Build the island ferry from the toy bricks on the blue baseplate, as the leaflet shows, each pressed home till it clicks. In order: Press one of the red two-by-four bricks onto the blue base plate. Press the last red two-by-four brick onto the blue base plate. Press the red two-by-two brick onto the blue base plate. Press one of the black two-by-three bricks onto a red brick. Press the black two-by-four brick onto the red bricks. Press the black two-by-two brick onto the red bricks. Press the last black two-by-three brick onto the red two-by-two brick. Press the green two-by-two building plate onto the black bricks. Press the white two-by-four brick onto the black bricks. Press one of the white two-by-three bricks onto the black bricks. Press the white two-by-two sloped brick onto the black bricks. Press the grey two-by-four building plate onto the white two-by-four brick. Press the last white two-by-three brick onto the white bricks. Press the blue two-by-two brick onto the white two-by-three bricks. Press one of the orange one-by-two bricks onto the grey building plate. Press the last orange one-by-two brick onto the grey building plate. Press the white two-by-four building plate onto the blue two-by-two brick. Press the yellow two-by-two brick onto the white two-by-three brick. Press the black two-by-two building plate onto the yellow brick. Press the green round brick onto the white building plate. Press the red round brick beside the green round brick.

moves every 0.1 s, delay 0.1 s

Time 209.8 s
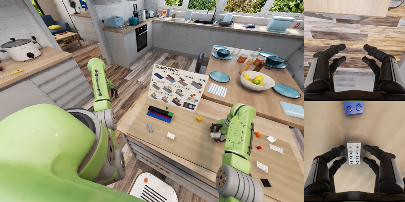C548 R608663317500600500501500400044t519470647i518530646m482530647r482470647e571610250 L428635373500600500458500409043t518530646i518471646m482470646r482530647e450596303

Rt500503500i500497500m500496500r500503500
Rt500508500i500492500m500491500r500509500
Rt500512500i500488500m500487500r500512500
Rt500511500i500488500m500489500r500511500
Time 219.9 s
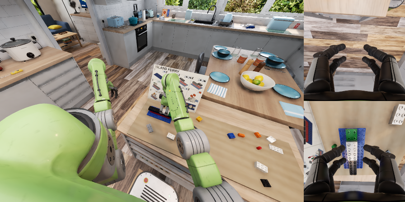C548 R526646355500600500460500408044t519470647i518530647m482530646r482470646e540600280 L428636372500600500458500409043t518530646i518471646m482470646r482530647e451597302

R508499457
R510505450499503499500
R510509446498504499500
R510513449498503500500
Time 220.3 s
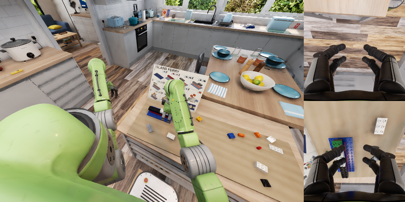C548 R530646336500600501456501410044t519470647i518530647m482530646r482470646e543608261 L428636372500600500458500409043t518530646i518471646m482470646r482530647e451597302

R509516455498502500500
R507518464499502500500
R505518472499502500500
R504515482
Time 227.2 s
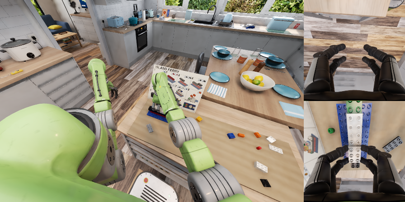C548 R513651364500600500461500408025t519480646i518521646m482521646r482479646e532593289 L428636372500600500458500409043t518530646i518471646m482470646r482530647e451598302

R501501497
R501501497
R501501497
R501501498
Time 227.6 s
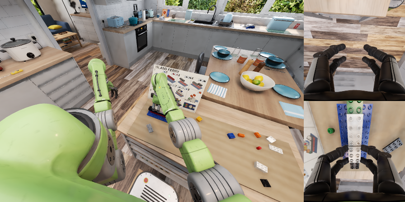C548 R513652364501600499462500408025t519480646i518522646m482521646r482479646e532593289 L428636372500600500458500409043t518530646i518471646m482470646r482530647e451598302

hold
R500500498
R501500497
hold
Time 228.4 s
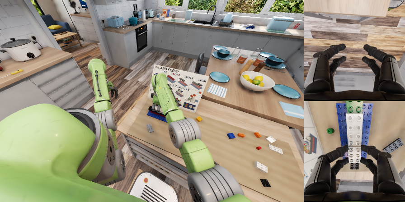C548 R513652364501600500462500408025t519481646i518522646m482521646r482479646e532594289 L428636372500600500458500409043t518530646i518471646m482470646r482530647e451598302

R501501498
R501503498
R501507498
R501511498t499524489m500467483
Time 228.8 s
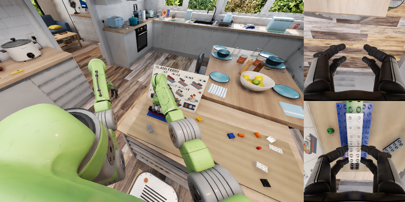C548 R513653364501600500462500408025t519481646i518522646m482521646r482480645e532594289 L428636372500600500458500409043t518530646i518471646m482470646r482530647e451598303

R501515498
R501517498i500464483m500466483r500532485
Rt500525488i500464482r500533484
hold
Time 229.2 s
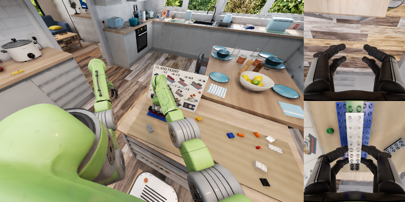C548 R513654366501600501462501408025t518481646i518522646m482521645r482480645e532594291 L428636373500600500458500409043t518530646i518471646m482470646r482530647e451598304

Rt500526488i500463481m500465482r500534483
hold
Rt500526487i500461480m500463481r500535482
Rt500527487
hold
R501511498i500460480
R501508498t500521491i500469487m500470487r500528488
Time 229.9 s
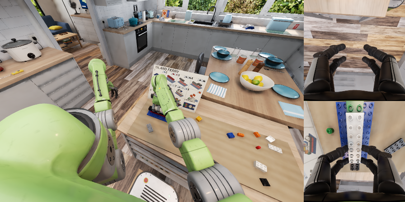C548 R513654365501600501462501408025t519481646i518522646m482521645r482480645e532594291 L428636373500600500458500409043t518530646i518471646m482470646r482530647e451598304

R501505498t500507498i500489497m500489497r500510497
R501502498t500499500i500500501m500500501r500500501
R501501497t500499500i500501500m500501500r500499500
R501501497t500498500m500501500r500498500
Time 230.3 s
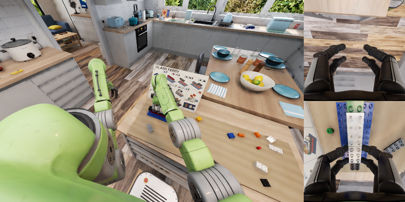C548 R513653364501600500462500407029t519480646i518524647m482523646r482479646e532594290 L428636373500600500458500409043t518530646i518471646m482470646r482530647e451598303

Rt500498499i500501499m500501499
R500499498500500500500t500494500i500505500m500505500r500495500
Rt500492500i500507500m500507500r500493500
Ri500505501m500505501r500494501
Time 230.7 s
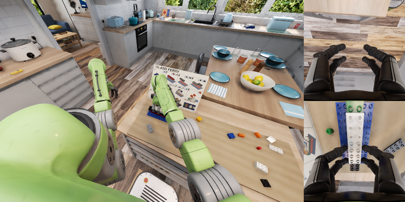C548 R513654364501600499462500407039t519473646i518528646m482528646r482474646e532594289 L428636372500600500458500409043t518530646i518471646m482470646r482530647e451598302

Rt499497501i500502501
hold
Ri500499500
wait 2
R501496497
R501493498
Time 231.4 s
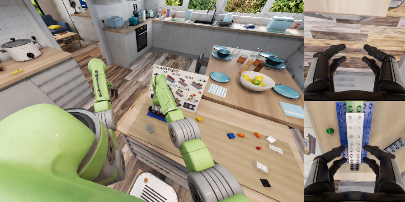C548 R513654364501600499462500407044t518470647i518530647m482530647r482470647e532594289 L428636372500600500458500409043t518530646i518471646m482470646r482530647e451598302

R501488498
R501486498
R500485498500500501500
R500484498
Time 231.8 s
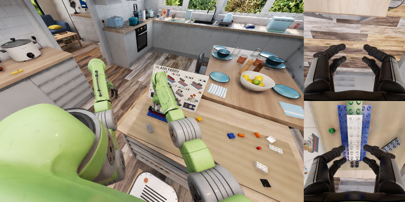C548 R513649364501600499462500407044t518470647i518530647m482530647r482470647e532593289 L428636372500600500458500409043t518530646i518471646m482470646r482530647e451598302

R501485498
R501488498
R501493498
R501497498501500500500
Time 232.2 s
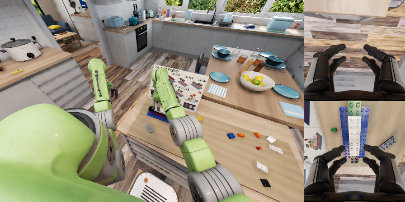C548 R513644364500600499462500408044t518470647i518530647m482530647r482470647e532590289 L428636372500600500458500409043t518530646i518471646m482470646r482530647e451598302

hold
hold
hold
R500499498 B500497500
B500487501
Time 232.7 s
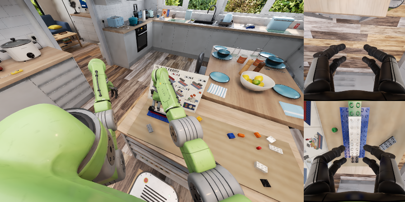C548 R513644364500600500462500408044t518470647i518530647m482530647r482470647e533590289 L428636372500600500458500409043t518530646i518471646m482470646r482530647e451598302

B501472501
B502457502
B502446502
R507498495500500501500 B502439502
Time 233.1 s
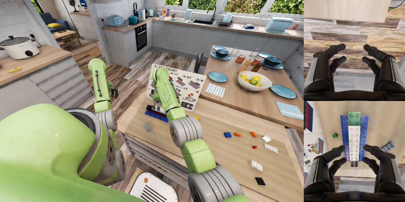C548 R515644363501600500462500407044t518470647i518530647m482530647r482470647e536590287 L430637371501600500457500409043t518530646i518471646m482470646r482530647e455597300

B502436502
B503438502
B502444502
B502454502
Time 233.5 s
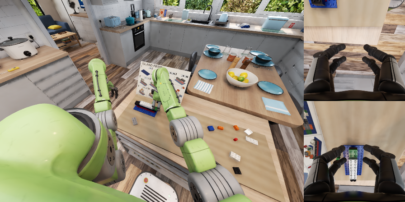C548 R513644364500600500462500408044t518470647i518530647m482530647r482470647e531590290 L428636372500600500458500409043t518530646i518471646m482470646r482530647e450598303

B501466502
B501481501
hold
hold
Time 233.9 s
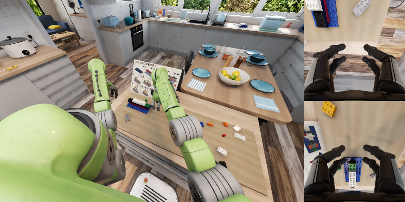C548 R512644364500600500462500407044t518470647i518530647m482530647r482470647e530590290 L427636373500600500458500409043t518530646i518471646m482470646r482530647e449598303

hold
R499500499
hold
hold
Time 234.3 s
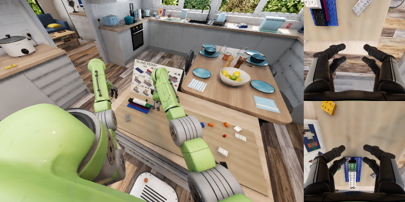C548 R514644364501600500462500407044t518470647i518530647m482530647r482470647e534590288 L429637372501600500458500409043t518530646i518471646m482470646r482530647e452598302

hold
hold
hold
hold
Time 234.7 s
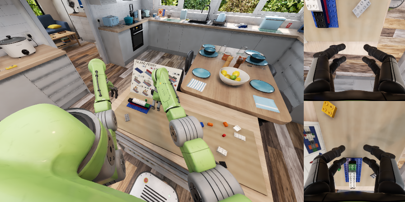C548 R513644364500600500462500407044t518470647i518530647m482530647r482470647e532590289 L428636372500600500457500409043t518530646i518471646m482470646r482530647e450598303

R504499497
R510499495500499500500
R518499493500497500500
R524499492500496500500
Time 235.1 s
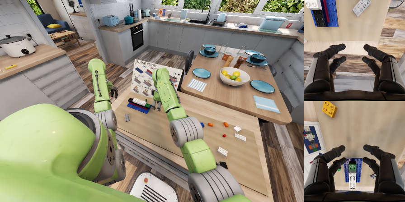C548 R515644363500600500463500407044t518470647i518530647m482530647r482470647e534591288 L429636372500600500458500409043t518530646i518471646m482470646r482530647e451598302

R533499490500494500500
R541500488500493500500
R548500486500492500500
R553499485500491500500
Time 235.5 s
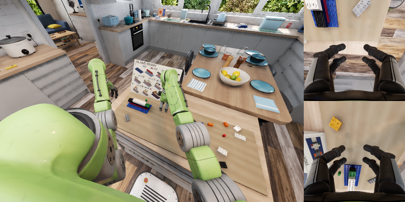C548 R527644360500600500470500405044t518470647i518530647m482530647r482470647e540594284 L428636372500600500458500409043t518530646i518471646m482470646r482530647e451598302

R556499484499490500500
R557499484499490500500
R558500484499491499500
R558500484499491499500
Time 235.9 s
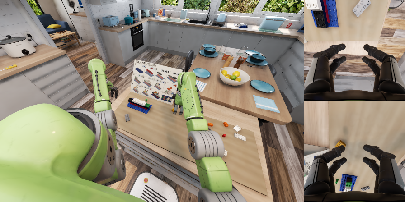C548 R549644355500600500483500401044t518470647i518530647m482530647r482470647e551597278 L428636372500600500458500409043t518530646i518471646m482470646r482530647e451598302

R557500484499490500500
R556499484500490500500
R556499484500490500500
R557499484500491499500
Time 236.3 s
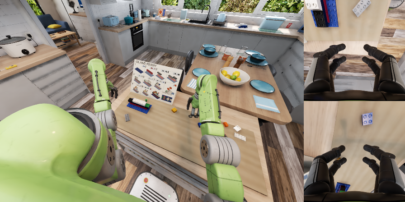C548 R573644349500600500497500400044t518470647i518530647m482530647r482470647e561597273 L428636372500600500458500409043t518530646i518471646m482470646r482530647e451598302

R557499484500491499500
R556499484500490499500
R556499484500490500500
R557499484500490500500
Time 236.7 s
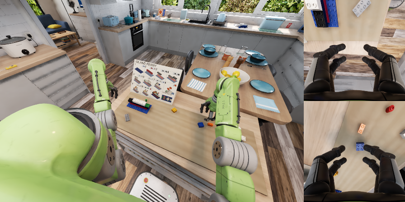C548 R599644342500600500513500401044t518470647i518530647m482530647r482470647e573594270 L428636372500600500458500409043t518530646i518471646m482470646r482530647e450598303

R557500484500491500500
R557500484500491499500
R556504484500491499500
R555509484500491499500
